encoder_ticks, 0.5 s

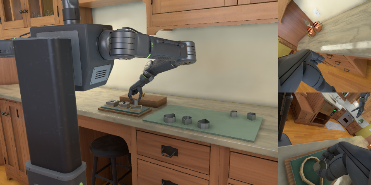R joints 81 35 -102 92 118 -55 -71, 452 -57 79, 0 0 -100, -40 92 0, 18, tips 12 24 104, 20 55 105, 4 54 105, -9 36 47, -18 35 42. L joints 90 130 -93 132 58 -64 55, 269 541 200, 0 0 -100, -71 -70 0, 81, tips 13 10 103, 18 -89 104, 3 -90 105, -11 -90 102, -24 -88 86. Torso joints 843. Base. Camera -660 -617 403, 88 42 -22, 43 -90 -3
2971,2451,884,3098,3395,1419,1239,18,12,24,104,20,55,105,4,54,105,-9,36,47,-18,35,42,3075,3523,985,3551,2712,1324,2673,81,13,10,103,18,-89,104,3,-90,105,-11,-90,102,-24,-88,86,843,0,0,2048

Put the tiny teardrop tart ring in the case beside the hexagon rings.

2930,2441,881,3070,3378,1440,1219,3,14,39,100,19,46,103,4,48,103,-9,37,46,-18,34,43,3075,3524,985,3552,2712,1324,2673,81,13,10,103,18,-89,104,3,-90,105,-11,-90,102,-24,-88,86,843,0,0,2048
